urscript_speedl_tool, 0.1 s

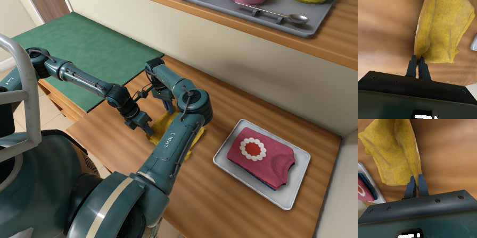R -45 648 521, 24 93 -29, -74 36 57, 8. L -130 648 411, 38 92 -8, 74 -36 -57, 8. Base. Camera 1492, -1 81 59, 100 1 0

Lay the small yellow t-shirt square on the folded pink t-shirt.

speedl(in_tool([0.003, -0.049, -0.069, -0.24, -0.03, -0.01]), a=5) # right
rq_move(242) # right
speedl(in_tool([0.009, 0.056, -0.065, 0.16, -0.01, 0.02]), a=5) # left
rq_move(242) # left
set_base([0.000, 0.000, 0.00])
